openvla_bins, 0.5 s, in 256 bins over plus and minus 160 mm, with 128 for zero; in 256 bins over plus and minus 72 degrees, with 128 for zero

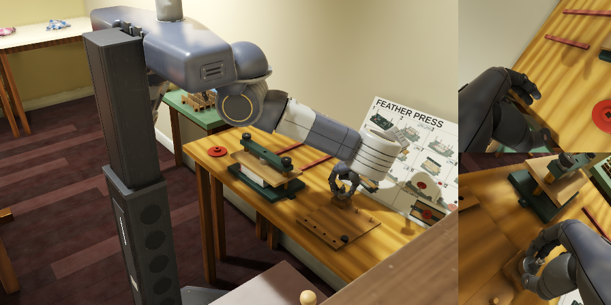R 356 124 1261, 3 86 51, -82 -27 51, 21, tips 15 28 124, 24 65 125, 6 64 125, -10 40 60, -21 39 54. L -58 -216 1562, 4 86 50, -99 12 -13, 44, tips 15 -17 124, 24 -76 125, 6 -77 125, -10 -41 66, -21 -39 59. Base. Camera 807, -3 -86 -51

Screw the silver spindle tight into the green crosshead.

91 74 150 128 124 126 18 128 128 128 128 128 128 128 128 128 128 129 126 127 130 126 128 128 128 128 128 128 117 128 128 128 128 128 128 128 128 128 128 128 128 128 128 128 128 128 128
